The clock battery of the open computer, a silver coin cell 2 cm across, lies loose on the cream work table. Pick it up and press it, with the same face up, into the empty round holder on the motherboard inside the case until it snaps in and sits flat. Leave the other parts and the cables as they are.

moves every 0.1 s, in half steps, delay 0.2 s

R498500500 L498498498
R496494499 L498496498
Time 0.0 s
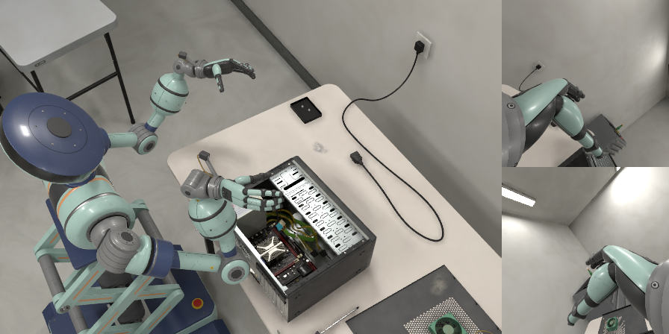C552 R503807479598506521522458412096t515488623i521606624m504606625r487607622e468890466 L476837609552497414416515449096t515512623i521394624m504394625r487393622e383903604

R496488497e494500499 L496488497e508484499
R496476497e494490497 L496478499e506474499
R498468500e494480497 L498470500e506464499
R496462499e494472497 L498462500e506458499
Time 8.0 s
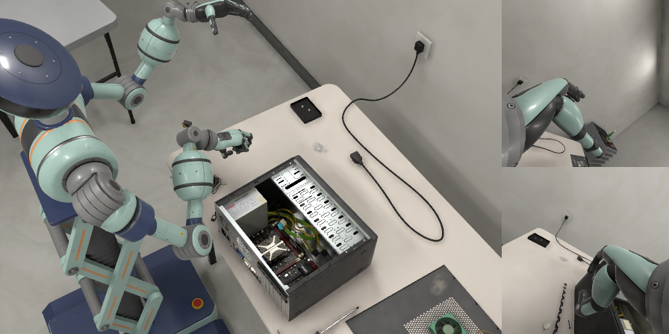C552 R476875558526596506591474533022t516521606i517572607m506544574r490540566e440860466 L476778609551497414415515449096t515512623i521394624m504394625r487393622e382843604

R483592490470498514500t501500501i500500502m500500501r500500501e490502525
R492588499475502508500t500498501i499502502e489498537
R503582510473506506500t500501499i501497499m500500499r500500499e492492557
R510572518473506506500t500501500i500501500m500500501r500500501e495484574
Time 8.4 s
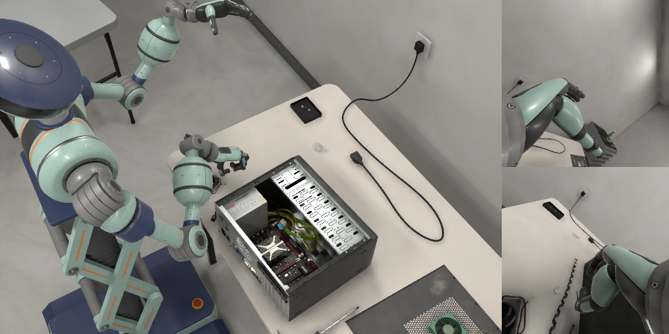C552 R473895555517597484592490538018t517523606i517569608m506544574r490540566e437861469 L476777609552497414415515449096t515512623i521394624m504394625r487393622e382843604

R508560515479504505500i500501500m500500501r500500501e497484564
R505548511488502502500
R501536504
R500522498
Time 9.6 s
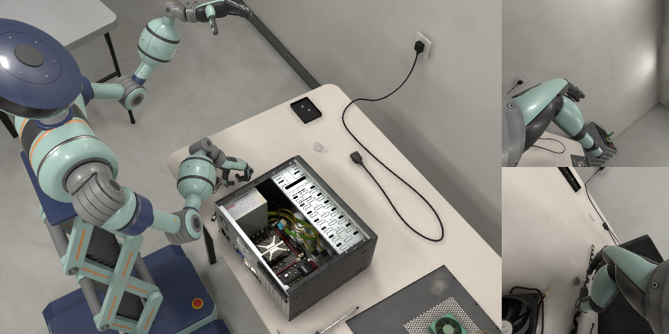C552 R475913558512594468594500535017t517524606i517569608m506544575r490540567e434860481 L476778609551497414415515449096t515512623i521394624m504394625r487393622e382843604

R496496497
hold
R496496497
hold
hold
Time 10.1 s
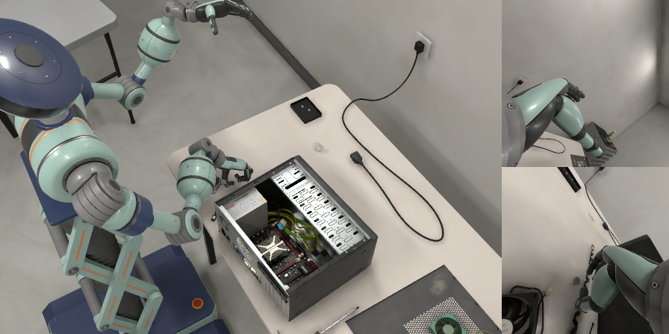C552 R475913558512594468594500535017t517524606i517569608m506544575r490540567e434860480 L476778609551497414415515449096t515512623i521394624m504394625r487393622e382843604

hold
R502500498
R507504497
R507504495
R507504495
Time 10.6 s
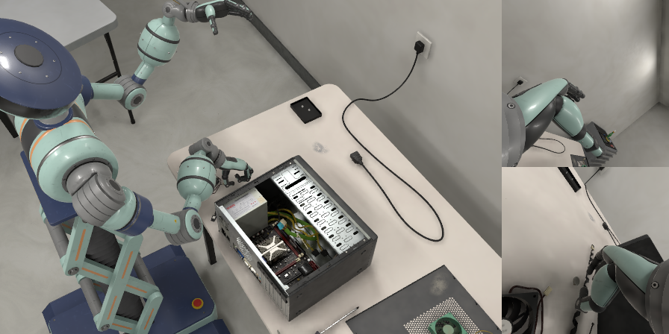C552 R476914558512594468594500535017t517524606i517569608m506544575r490540567e434860480 L476778609551497414415515449096t515512623i521394624m504394625r487393622e382843604

R507504495
R507504495
R507504497
R507504497
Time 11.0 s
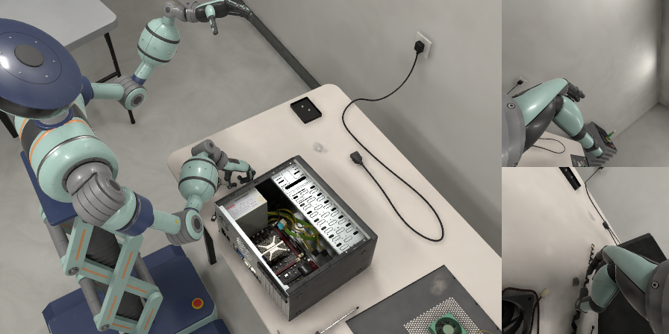C552 R478915557512594468594500535017t517524606i517569608m506544575r490540567e435859480 L476778609551497414415515449096t515512623i521394624m504394625r487393622e382843604

R507506497
R505506495
R505506497
R505506497
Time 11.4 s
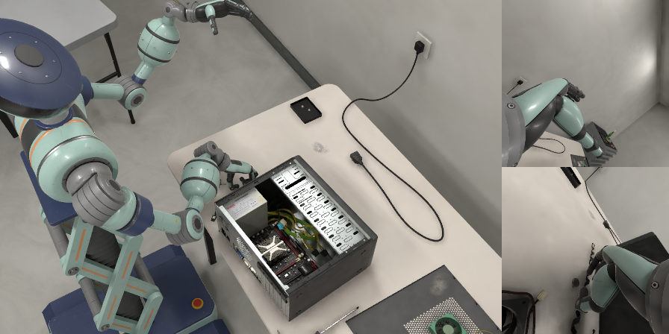C552 R479917556512594468594500535017t517524606i517569608m506544575r490540567e435859480 L476778609551497414415515449096t515512623i521394624m504394625r487393622e382843604

R505506497
R503506496
R503506496
R500508498
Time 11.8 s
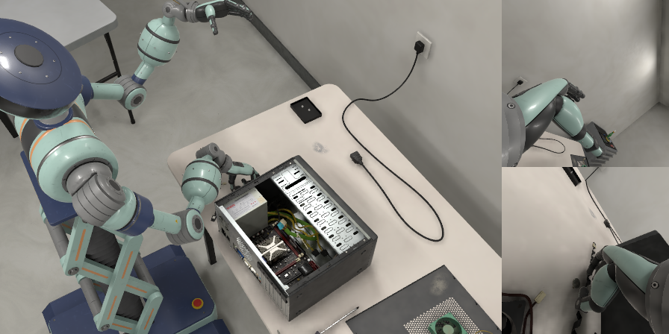C552 R481919556512594468594500535017t517524606i517569608m506544575r490540567e435859480 L476778609551497414415515449096t515512623i521394624m504394625r487393622e382843604

R500508498
R498508498
R499508496
R499508496
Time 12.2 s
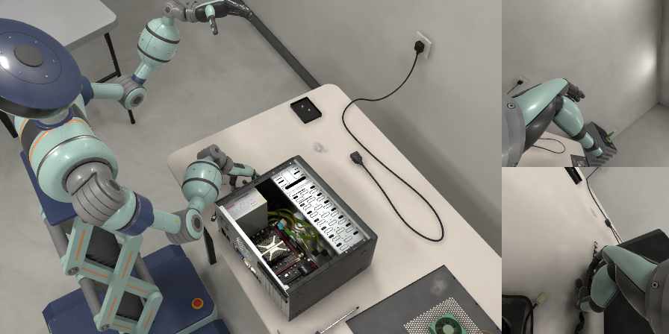C552 R481921556512594468594500535017t517524606i517569608m506544575r490540567e435859481 L476777609551497414415515449096t515512623i521394624m504394625r487393622e382843604

R501508496
R499498496 L499498496
hold
hold
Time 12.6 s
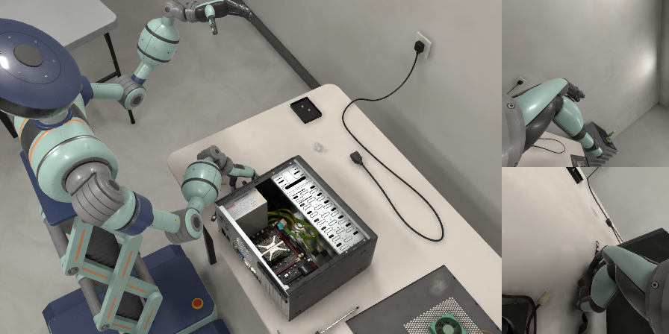C552 R481922556512594468594500535016t517525606i517569608m506544575r490540567e435859481 L476777609551497414415515449096t515512623i521394624m504394625r487393622e382843604

R501498496
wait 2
R501478496
R496458497
R484454502
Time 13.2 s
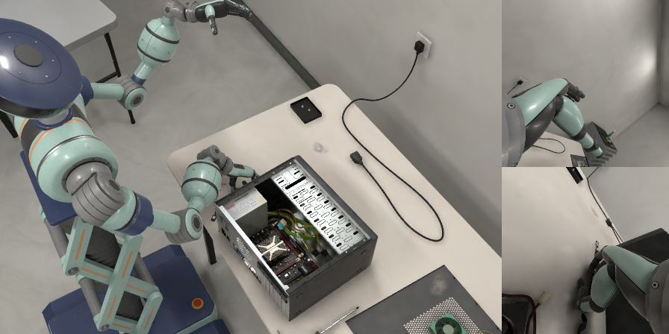C552 R481921556512594468594500535017t517525606i517569608m506544575r490540567e435859480 L476777609551497414415515449096t515512623i521394624m504394625r487393622e382843604

R471462504
R473486504 L494498499
R484508502
R492512499
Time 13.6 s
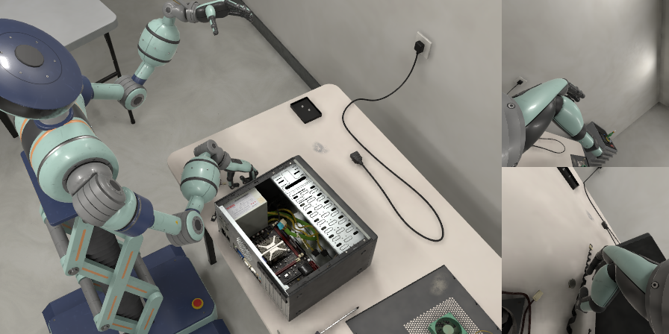C552 R478913557512594468593500535017t517524606i517569608m506544575r490540567e435860480 L476777609551497414415515449096t515512623i521394624m504394625r487393622e382843604

R496506499
hold
hold
hold
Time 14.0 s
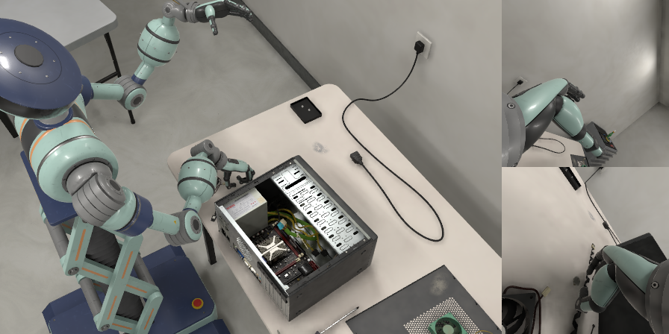C552 R476915557512594468594500535017t517524606i517569608m506544575r490540567e434860480 L476778609551497414415515449096t515512623i521394624m504394625r487393622e382844604

R500500498
R502504498
R504506499
R504506499
R504506499
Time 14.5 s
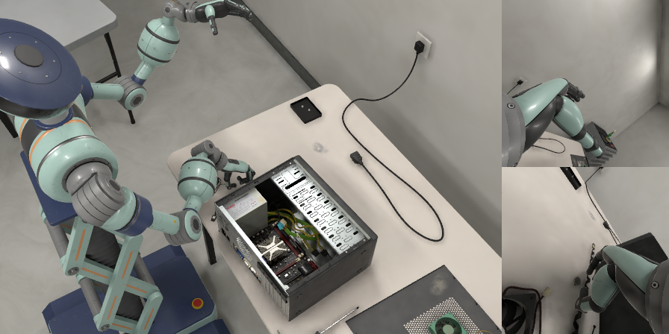C552 R477916557512594468594500535017t517524606i517569608m506544575r490540567e434860481 L476778609551497414415515449096t515512623i521394624m504394625r487393622e382844604

R502506498
R502506498
R502508498
R500508498
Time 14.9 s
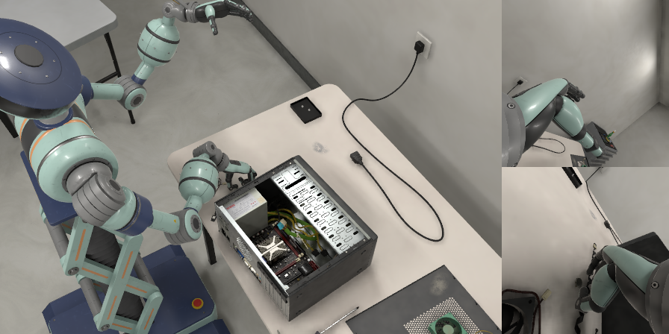C552 R478918557512594468594500535017t517524606i517569608m506544575r490540567e434860481 L476778609551497414415515449096t515512623i521394624m504394625r487393622e382844604

R498506498
R498508498
R498508498
R498506498
